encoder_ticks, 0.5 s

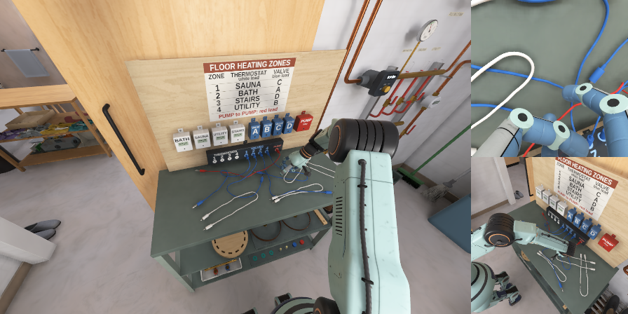R joints 33 45 78 36 58 -114, 540 -236 60, 22 38 -90, 47 77 44, 36, tips 0 28 103, 21 12 147, -21 12 146. Torso joints 277. Base. Camera 53 186 685, 72 -21 -66, -28 -96 0
2427,2561,2934,2462,2709,753,36,0,28,103,21,12,147,-21,12,146,277,0,0,2048

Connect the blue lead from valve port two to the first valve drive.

2371,2455,3143,2584,2460,970,27,0,-21,132,19,11,133,-19,12,133,277,0,0,2048
